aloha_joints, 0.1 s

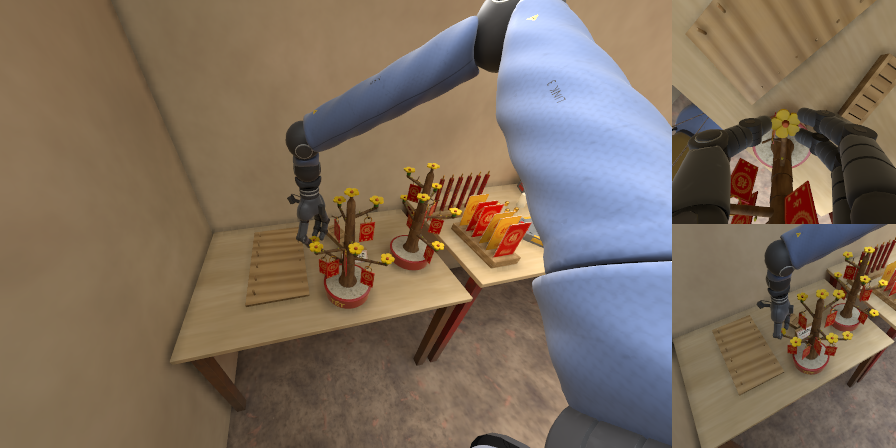R joints 122 20 -129 106 -57 21 -145, 748 -69 204, 0 -1 -100, 73 -68 1, 30, tips 0 -27 176, 15 26 178, -15 26 177. Torso joints 557. Base. Head -12 37. Camera 142 -22 726, 78 -17 -61, -21 -98 0
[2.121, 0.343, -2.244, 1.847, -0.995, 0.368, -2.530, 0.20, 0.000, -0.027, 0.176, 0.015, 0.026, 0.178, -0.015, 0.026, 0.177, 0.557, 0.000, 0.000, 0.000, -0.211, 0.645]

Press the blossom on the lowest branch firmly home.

[2.121, 0.342, -2.244, 1.848, -0.994, 0.369, -2.533, 0.09, 0.000, -0.021, 0.175, 0.015, 0.021, 0.177, -0.015, 0.022, 0.177, 0.557, 0.000, 0.000, 0.000, -0.209, 0.645]
